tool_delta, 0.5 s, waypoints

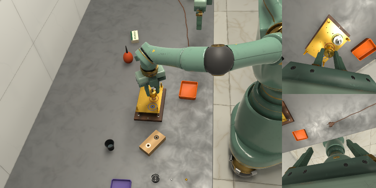R 166 796 1085, 0 100 0, 22 0 98, 110. L -61 943 816, 0 100 0, 95 0 31, 31. Camera 1835, -9 76 65, 99 12 0

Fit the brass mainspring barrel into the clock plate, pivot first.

R500501500500500500500 L500500504500500500491
